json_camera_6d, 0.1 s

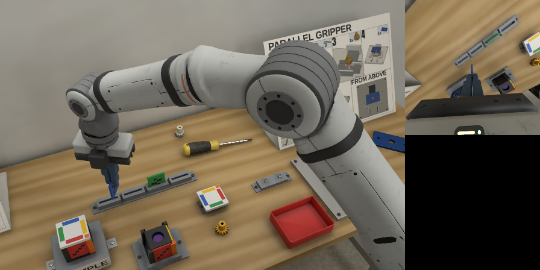R -197 93 840, 0 72 69, 99 10 -9, 3. Camera 1584, 0 -72 -69
{"arm": {"position": [-0.197, 0.093, 0.840], "rotation": [0.133, -0.686, 0.716, 0.991, 0.095, -0.093], "gripper": 0.003}}

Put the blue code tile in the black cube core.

{"arm": {"position": [-0.180, 0.100, 0.828], "rotation": [-0.273, -0.666, 0.695, 0.962, -0.193, 0.193], "gripper": 0.000}}
